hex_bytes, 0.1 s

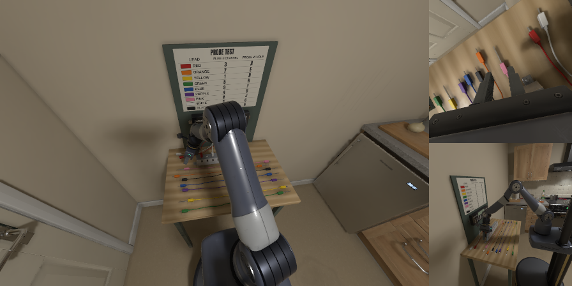R -163 659 518, -38 92 -7, 8 11 99, 28. Base. Head -8 45. Camera 1609, 0 71 71, 100 0 0

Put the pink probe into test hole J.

7D97FE8A77CF7A2714BF6800800800800800
